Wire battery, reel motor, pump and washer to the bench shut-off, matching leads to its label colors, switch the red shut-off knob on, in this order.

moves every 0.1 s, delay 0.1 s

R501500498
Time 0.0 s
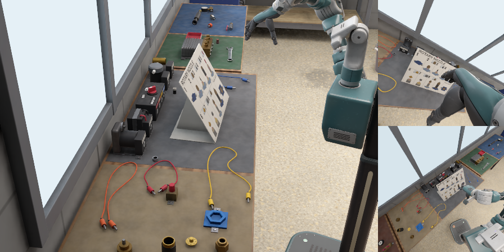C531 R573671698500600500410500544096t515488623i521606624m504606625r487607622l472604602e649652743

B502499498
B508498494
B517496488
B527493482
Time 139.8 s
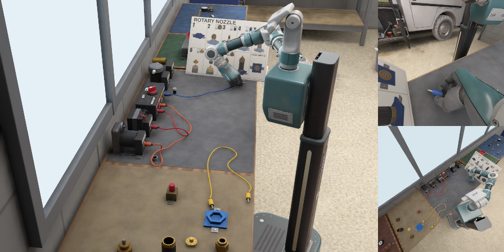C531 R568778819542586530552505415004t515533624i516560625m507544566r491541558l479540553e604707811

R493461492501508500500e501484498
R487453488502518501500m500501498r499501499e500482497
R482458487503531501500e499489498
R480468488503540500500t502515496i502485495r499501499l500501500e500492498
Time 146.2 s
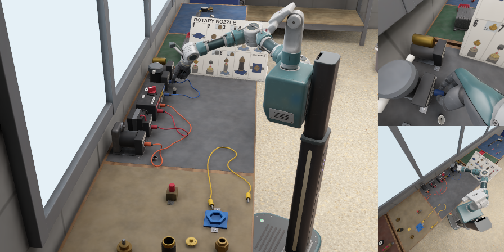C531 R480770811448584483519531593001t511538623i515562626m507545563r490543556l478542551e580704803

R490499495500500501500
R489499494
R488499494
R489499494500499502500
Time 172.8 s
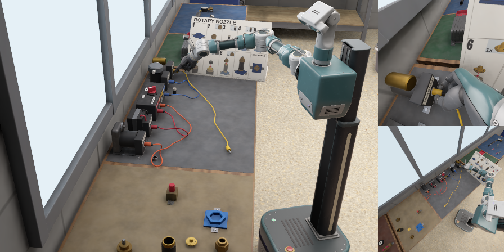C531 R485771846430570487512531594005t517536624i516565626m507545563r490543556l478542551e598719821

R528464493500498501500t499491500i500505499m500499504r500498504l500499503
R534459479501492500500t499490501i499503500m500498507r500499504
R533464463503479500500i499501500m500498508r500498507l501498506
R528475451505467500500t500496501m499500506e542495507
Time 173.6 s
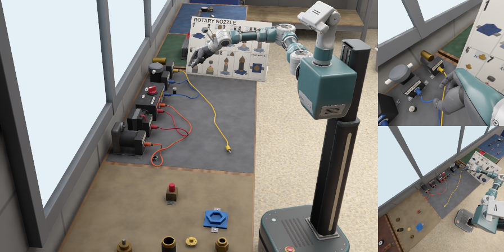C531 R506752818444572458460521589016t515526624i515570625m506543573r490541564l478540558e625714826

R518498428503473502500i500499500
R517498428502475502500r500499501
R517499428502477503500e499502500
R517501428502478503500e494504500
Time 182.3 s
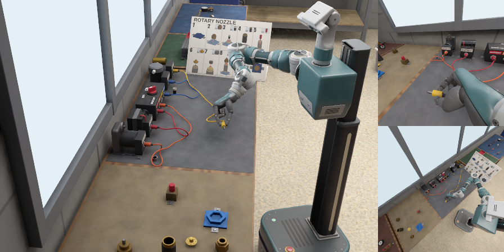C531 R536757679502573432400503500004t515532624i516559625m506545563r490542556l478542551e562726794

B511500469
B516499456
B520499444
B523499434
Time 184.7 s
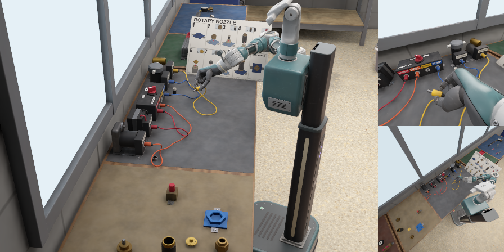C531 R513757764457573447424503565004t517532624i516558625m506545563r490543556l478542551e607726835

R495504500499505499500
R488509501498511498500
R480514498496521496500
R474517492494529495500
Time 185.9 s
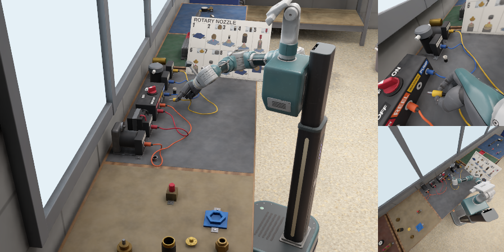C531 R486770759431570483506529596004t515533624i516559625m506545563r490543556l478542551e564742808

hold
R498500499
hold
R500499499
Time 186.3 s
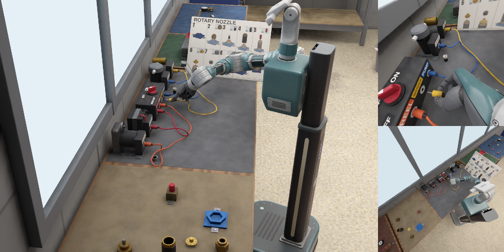C531 R482771760430570487513531594005t515532624i516559626m506546562r490543556l478542550e562743805

hold
hold
hold
R500500498
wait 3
R496501499500506499500
R492502499500511499500
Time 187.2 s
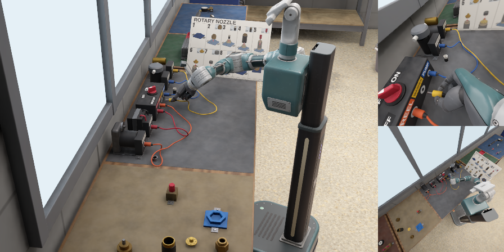C531 R482771760430570487513531594005t515532624i516559626m506546562r490543556l478542550e561743805

R490501498500509499500
R492500499
R493499500
R493499500
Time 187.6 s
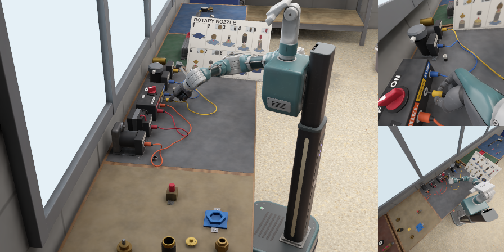C531 R478772760430571494523530592005t515532624i516559626m506546562r490543556l478542550e558743800

R493498499
R494498499500501500500e496495497
R496498498
Rt502517495i503483494
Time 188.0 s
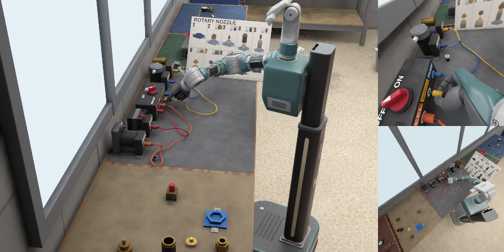C531 R476771761430571494524531592005t514533624i516559626m506546562r490543556l478542550e557743799

Rt503519494i504480492
Rt503522492i504477490
Rt503525490i503474488
Rt503528488i502470485l500500501
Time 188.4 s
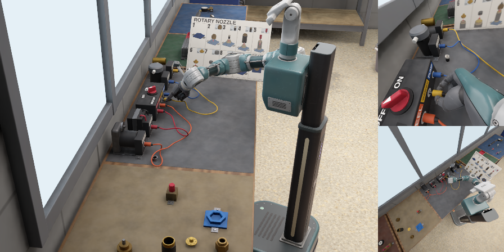C531 R476771761430571495524531592004t514534624i518559626m506546562r490543556l478542550e556742799

R497499498t506537481i507462478
R496499499i507461477
R494498499500500500500t507537481
R493499499t507537481i508461477l501500500
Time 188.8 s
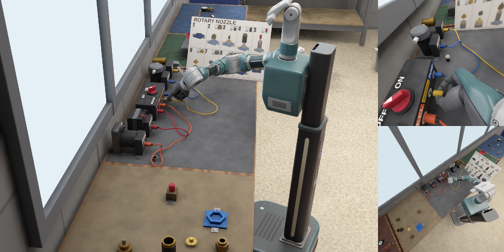C531 R476771761430571495524530592003t513535624i516559626m506546562r490543556l478542551e556742799

R492499498
R492499498
R493499498500501501500
R492499498
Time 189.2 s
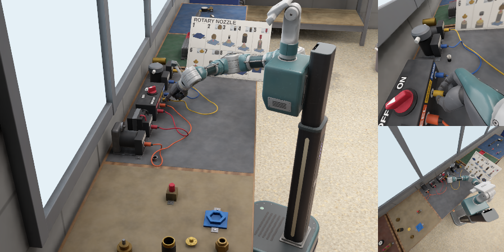C531 R474771761431572495525530592002t512535623i516560626m506546562r490543556l478542551e555741798

R490499498500501500500
R489499498500501500500
hold
hold
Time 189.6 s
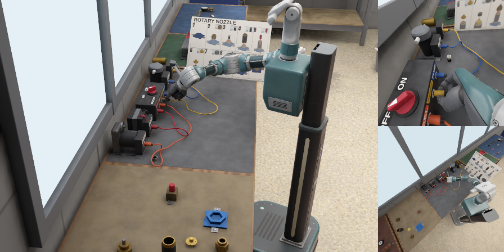C531 R473771761431573497528530591001t509537622i515561626m506546562r490543556l478542551e554741796

hold
R489500498500501501500
R487500497500502501500
hold
R488500498
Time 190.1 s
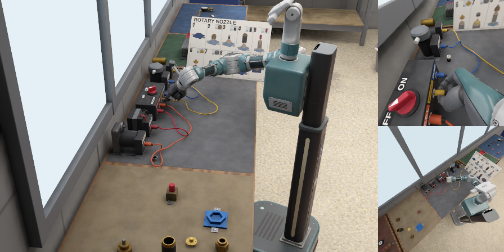C531 R473771761432573499530529591000t509539622i515563626m506546562r490543556l478542551e553741794

hold
hold
R487500498500500501500
R485499496
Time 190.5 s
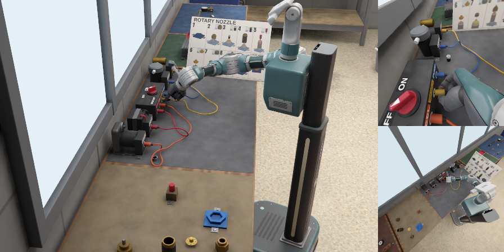C531 R472770761432573499531529591000t508541621i515564626m506546562r490543556l478542551e553741794

R485499496
R486500498499499502500t511529484i510453475
R487500499
hold
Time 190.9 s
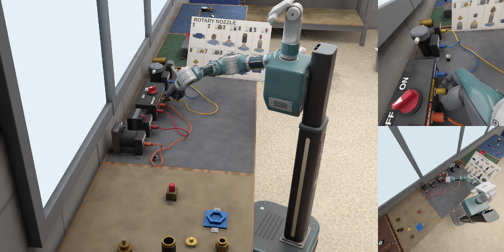C531 R472770760433574501533529590000t508544620i514567627m506546562r490543556l478542551e551740792

hold
R487500495
R486500492
hold
hold
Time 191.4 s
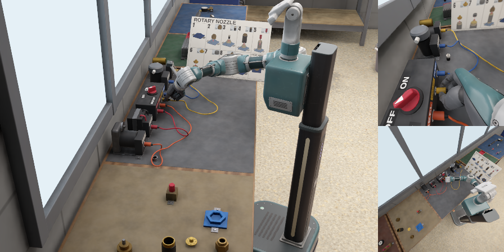C531 R471770759433574501533529590000t510547619i514571627m506546562r490543556l478542551e551741791

Rt509523487
R491499497
hold
R493500499500497503500
R498501502500495503500
R503503505500493503500
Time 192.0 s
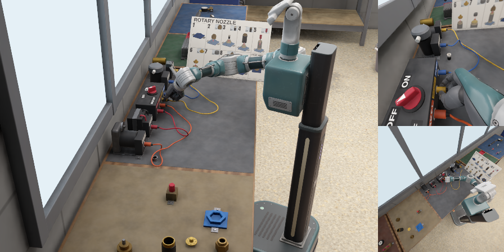C531 R470770759432574501533529590000t511548619i514572627m506546562r490543556l478542551e551741791

R506504507500493503500e513501521
R506504507500494502500
R504503505
Rt506530483
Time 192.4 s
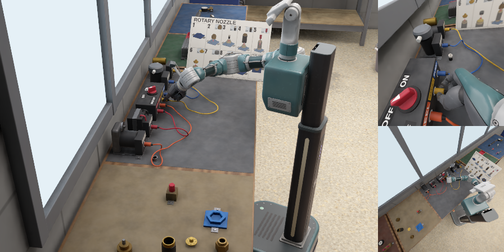C531 R472771760430571495525530592000t514542622i515566626m506546562r490543556l478542551e554741797

hold
hold
R502502501
R503502501
hold
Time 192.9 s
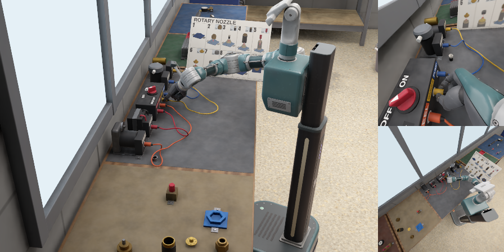C531 R473771760430571494523531592000t515540622i515564626m506546562r490543556l478542551e555741798

hold
Rt504527486i508460480m500499501r500500501
R502501502t501506497i503481493m500501503r500499504l501498502
Rt500481502i500508499m500499509r500498509l501497505
R502499501t500474501i499520499m500499507r500499506l501498508
R508491501t500472501i499524500m500499505r500499503l500499506
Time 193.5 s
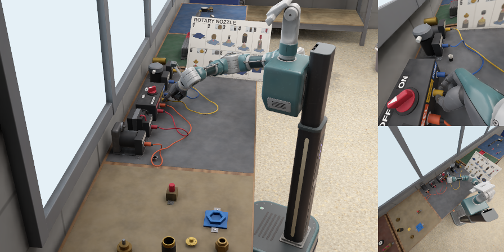C531 R473771761430571494524530592004t515534623i516562625m507545565r490542560l479540553e555741798

R514479502t500483500i499516500m500500502r500500502
R521462502500498500500t500494500i500504500m500499504l500500502
R524451502501494499500t500501500r500500502l500500501e506478517
R519454501502479496500r500500502e513471526
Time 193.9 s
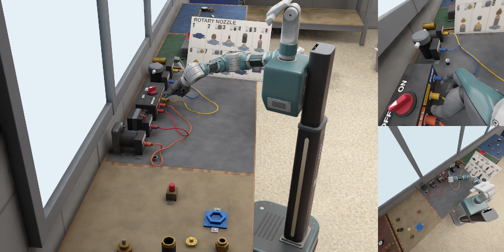C531 R478764762430571494523530592040t515509624i515584625m507544571r490541564l479539559e557739801

R510464501504463492500r500499501
R502474501506453490500
R498478499508450491500
R494481498509450492500
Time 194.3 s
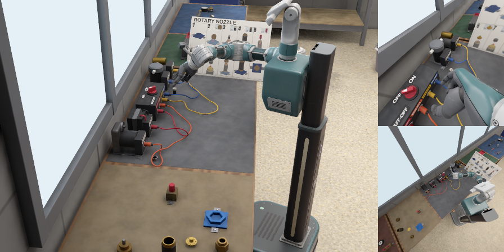C531 R483749762445578471485525596037t515511624i515583625m507543574r490540566l479539560e563729812

R490482498510450494500e513484513
R487485498511451496500e508485508
R484487498512451498500
R481490498512451500500
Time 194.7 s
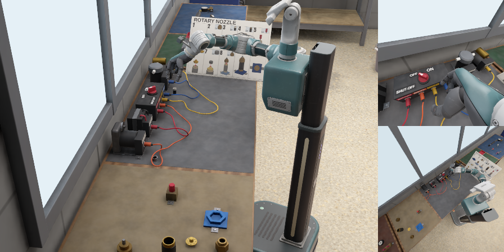C531 R481742761479587455429518568037t515511624i515583625m507543574r490540566l479539560e569722818

R479492498512451501500
R477494499512452504500
R476496499511452506500
R475498499510452508500
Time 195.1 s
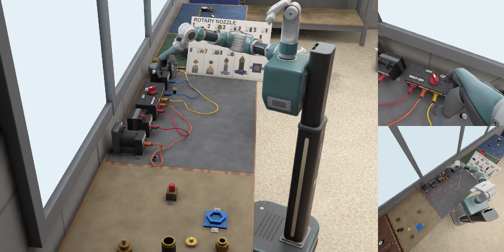C531 R475739761503593463403511519037t515511624i515583625m507543574r490540566l479539560e564719814

R474501500509454508500
R471505501507460508500
R469509502505469507500
R473510502503482505500
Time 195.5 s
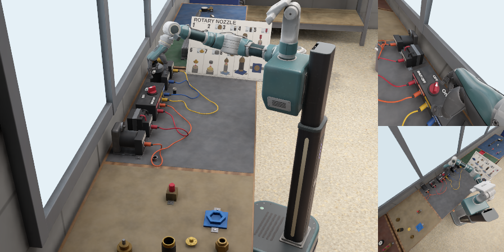C531 R463739762512598482412502453037t515511624i515583625m507543574r490540566l479539560e553718801

R481508502
R491505502
hold
hold
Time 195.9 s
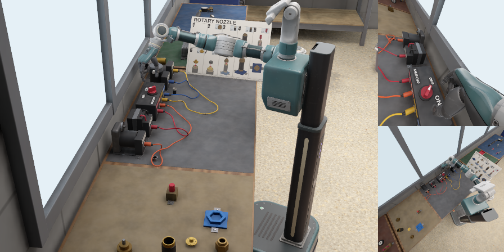C531 R454743763511598486421500439037t515511624i515583625m507543574r490540566l479539560e546715789

hold
R501500499
R502501495
R505503488500499500500
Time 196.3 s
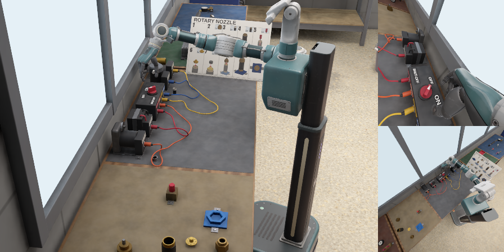C531 R454743764511598486420500440037t515511624i515583625m507543574r490540566l479539560e546715790

R507507483
R507512481500498500500
R505517485
R503520490
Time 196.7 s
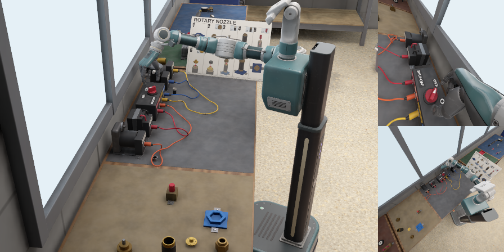C531 R456746759511598486421500439037t515511624i515583625m507543574r490540566l479539560e547718791

R502517496
R501512498
R501506498
R501503498
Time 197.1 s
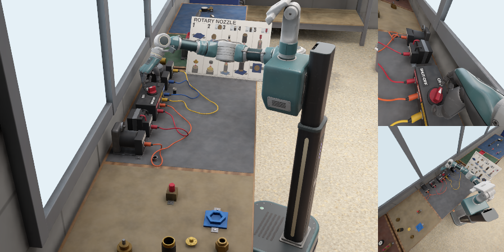C531 R456753756511598486422500438037t515511624i515583625m507543574r490540566l479539560e548723792

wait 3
R501499499
hold
R502499499
R502499499
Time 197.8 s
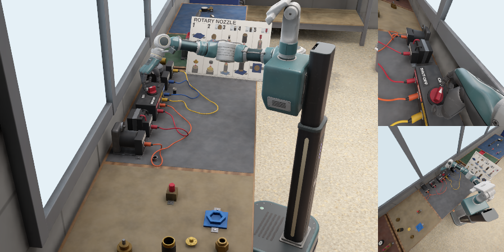C531 R457753756511598486422500438037t515511624i515583625m507543574r490540566l479539560e548723792

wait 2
Rt500502500i500497500
Rt500505500i500495500
hold
Rt500504500i500495500
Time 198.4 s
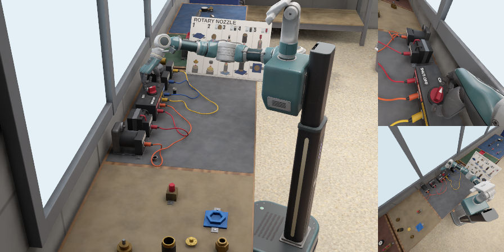C531 R457753756511598486422500438034t515513624i515581626m507543574r490540566l479539560e548724792

Rt500504500i500495500
Ri500494500
Rt500504500i500494500
Rt500504500i500494500
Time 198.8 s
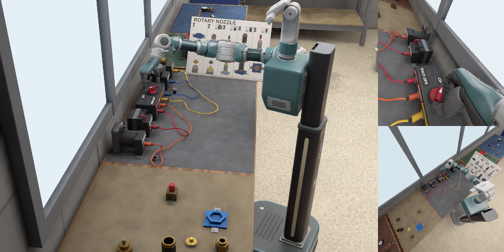C531 R457753756511598486422500438026t515518624i515574626m507543574r490540566l479539560e548724792

Rt500504500i500499500
Rt500504500
Rt500504500
Rt500501500i500496500
Rt501514497i502481496m500500499r500500499l500500499
Rt503529491i505467489m500500497r500500497l501500497
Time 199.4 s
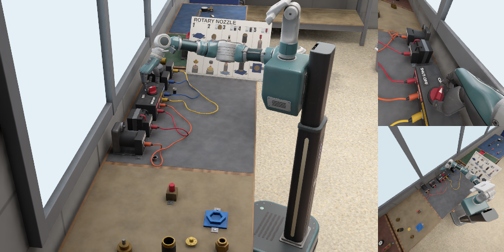C531 R457753756511598486422500438021t515522624i515573626m507543574r490540566l479539560e548724792

Rt504539484i507459481
R502500499500506500500i507461482m500500497r500500497e504499507
R502499499500515500500t504539483i506460481m500500497r500500497l501500497
R502499500501526500500m500500497
R502499500501534500500t505539484m500500497r500500497
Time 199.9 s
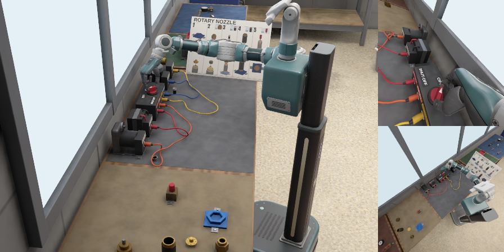C531 R457753756510598485416500445017t514524624i515570625m507543570r490540562l479539556e549723795

R503500499501539501500m500500497r500500497l500500498
R502500499500541501500
R502500499500543500500m500500497r500501498l500501498
R502500499500543500500
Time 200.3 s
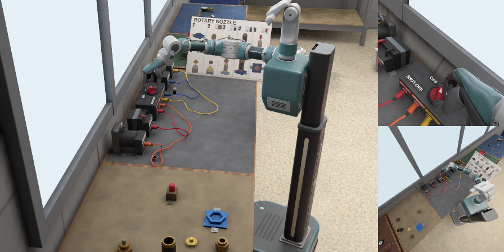C531 R457753756502599483401500485017t514525624i516571626m507543567r491540559l479539554e554723802

R502500498500543500500e492490489
R502500498500543500500t506538484m500501498r499501499l500501499
R502499499500542500500
R502499498500539500500
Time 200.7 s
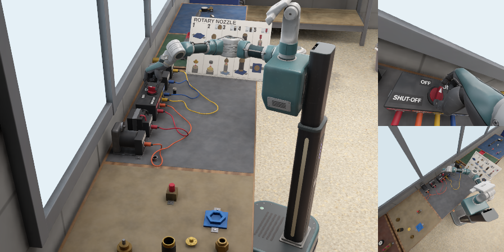C531 R457753756491598485413500548018t515524624i516570626m507543564r491541557l479540552e551719799

R501499498500531500500m500501500r500501499l500501499
R501499499501522500500
R501499499501511500500
hold
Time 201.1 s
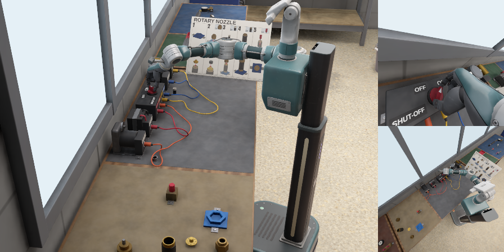C531 R457753756486598490442500581018t515524624i516570626m507545563r490542556l478541551e546718790

R501499500500501500500
Re500496500
hold
hold
